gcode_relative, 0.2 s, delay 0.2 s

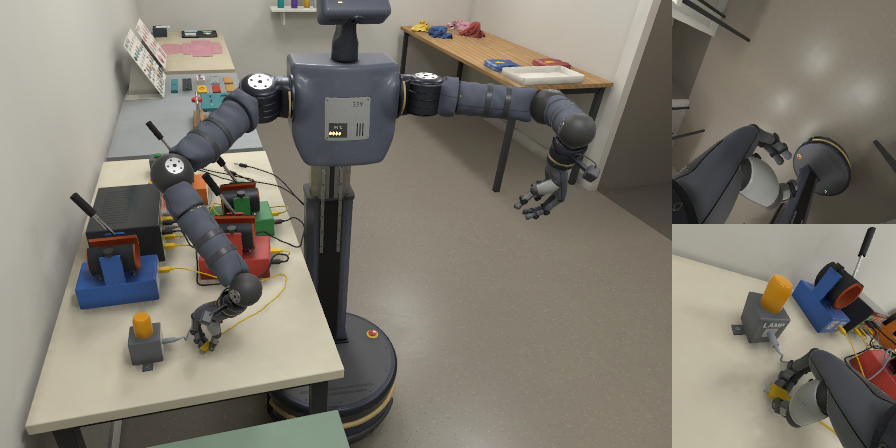R 449 -395 814, 7 -7 -99, -68 -74 0, 12, tips 15 34 124, 23 60 125, 6 61 124, -10 40 61, -21 40 55. L 440 372 1132, -24 -63 -74, 14 -78 61, 29, tips 15 -25 124, 23 -68 126, 6 -69 125, -10 -40 66, -22 -39 59. Base. Camera 1382 -284 1711, -84 18 -52, 18 98 4

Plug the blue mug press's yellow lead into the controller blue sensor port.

T1 G91 G1 X-0.1 Y0.3 Z12.4 A0.0 B0.0 C0.0 S0.0
T1 M100 (little) -0.3 0.3 -1.4
T2 G91 G1 X0.0 Y0.0 Z0.0 A0.0 B0.0 C0.0 S29.0
